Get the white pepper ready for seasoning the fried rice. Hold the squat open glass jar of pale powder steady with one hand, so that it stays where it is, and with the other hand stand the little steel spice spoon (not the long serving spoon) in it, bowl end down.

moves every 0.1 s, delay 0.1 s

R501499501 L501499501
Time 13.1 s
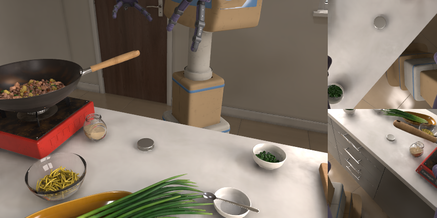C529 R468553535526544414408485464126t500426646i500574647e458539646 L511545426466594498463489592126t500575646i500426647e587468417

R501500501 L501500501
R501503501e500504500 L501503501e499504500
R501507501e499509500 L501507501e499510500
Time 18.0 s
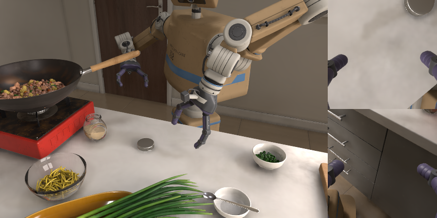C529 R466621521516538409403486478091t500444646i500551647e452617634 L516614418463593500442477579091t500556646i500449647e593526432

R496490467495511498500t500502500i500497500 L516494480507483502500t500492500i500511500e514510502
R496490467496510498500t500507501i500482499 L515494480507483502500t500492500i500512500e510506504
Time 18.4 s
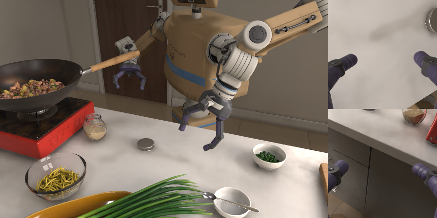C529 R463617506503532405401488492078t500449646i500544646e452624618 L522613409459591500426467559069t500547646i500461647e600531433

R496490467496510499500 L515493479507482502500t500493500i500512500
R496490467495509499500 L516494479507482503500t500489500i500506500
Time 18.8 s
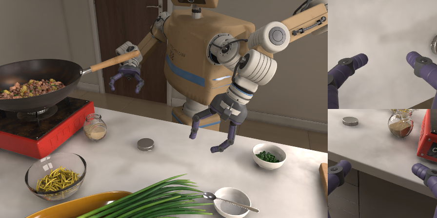C529 R461613491492526404401491506078t500452646i500546647e456630602 L528611399456590499416459535046t500537647i500475647e604533434

R495490467496509499500 L516493479507483502500t500498499i500505499
R495490467495509499500 L516493478507483502500t500490497i500517494
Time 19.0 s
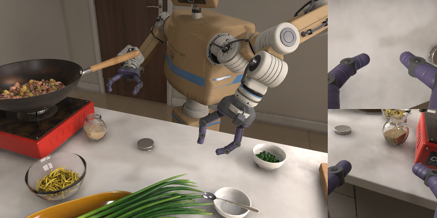C529 R460611484486524404401493512078t500452646i500547647e460632594 L531609395454589499413456522035t500529647i500477647e605534435

R495491468495510499500e525507470 L516493477507483503500t500497499i500503499
R493492467495510499500 L517493477507482503500t500489497i500512496
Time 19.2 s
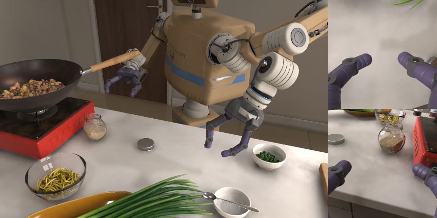C529 R459609477481521404402494518078t500452646i500547647e466635587 L535608390453588498412453508028t500527646i500482646e606534435

R491495467496510498500 L517493477507483502500t500500502i500491503
R490498468495510498500 L517493477507483502500t500501501
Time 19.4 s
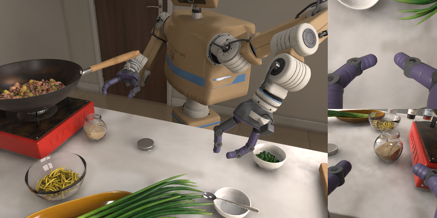C529 R457608470475519405403496525078t500452646i500547647e470635581 L538607385451587497413451494019t500522645i500486644e606535434

R489501471496509499500e502489475 L516493477507483502500t500503502
R490502476496508500500e493485480 L517493477507482503500
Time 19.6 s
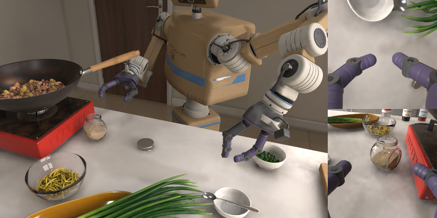C529 R455608462469517406405499531078t500452646i500547647e472634575 L541606379451587496415451481023t500522646i500482646e606536433

R491501482e491486486 L517493477507482503500
R493501487e493489489 L517493477507482503500
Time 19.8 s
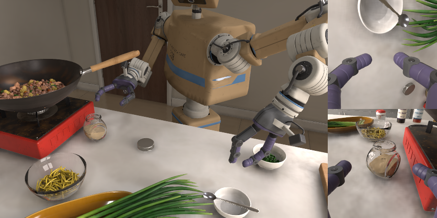C529 R453608457464515408407500536078t500452646i500547647e471631571 L545605374449586494419450468027t500523646i500478647e605537432

R496500493e496493493 L515494479507483502500
Re499497496 L515494480507483502500
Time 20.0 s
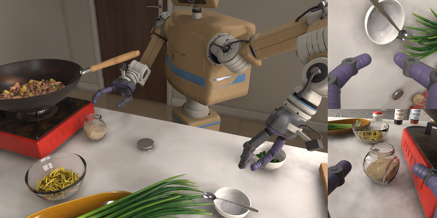C529 R451609453463514408407500537078t500452646i500547647e469629569 L548604369448585492426451455028t500523646i500478647e604538431

R500498502500501500500 L513495482507483502500
L510498484507483503500
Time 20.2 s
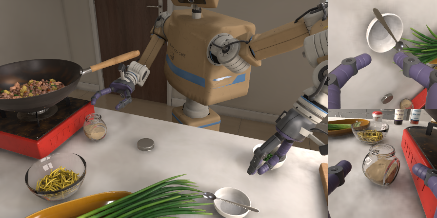C529 R451609452463514408407500538078t500452646i500547647e469628568 L551603364448585490433452443028t500523646i500478647e603538429

L507501488507483503500
R500499501 L504503492507483502500
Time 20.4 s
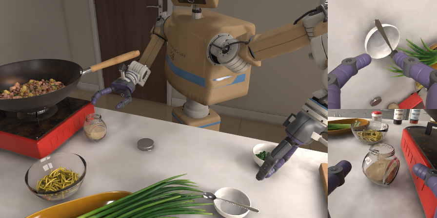C529 R451609453462514409408500538078t500452646i500547647e469628568 L553602360448584489442455433028t500522646i500478647e602539427

L502504496506484502500
L499505498505486502500
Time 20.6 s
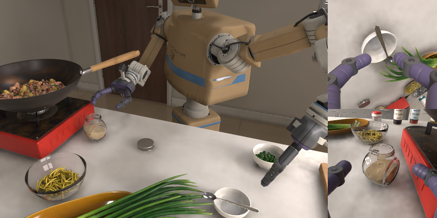C529 R451609453462514409408500538078t500452646i500547647e469628568 L554603358448584487451458424028t500522646i500478647e602541426

L498507500504489501500
L497508500503493501500
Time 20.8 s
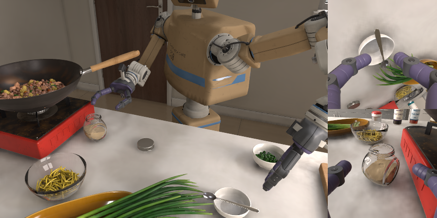C529 R451609453462514409408500538078t500452646i500547647e469628568 L554605357448584485460460417028t500522646i500478647e603543426

L497506501502496501500
hold
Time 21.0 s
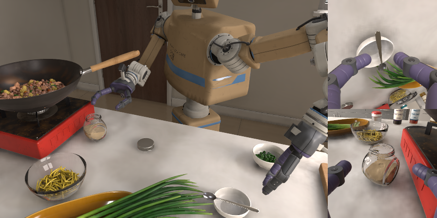C529 R451609453462514409408500538078t500452646i500547647e469628568 L554607357448584484465462414028t500522646i500478647e604544425

hold
hold
